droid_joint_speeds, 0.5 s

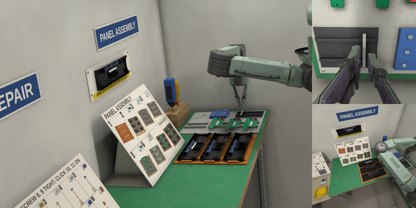R joints -29 105 88 118 76 85 -6, 591 -220 59, 0 1 -100, 99 13 0, 11. Torso joints 600. Base. Camera -59 1842 694, 45 -85 -27, -89 -44 -13

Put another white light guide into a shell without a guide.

[0.00, -0.04, 0.06, 0.01, 0.06, -0.05, -0.01, 0.87, 0.000, 0.000, 0.000, 0.000]
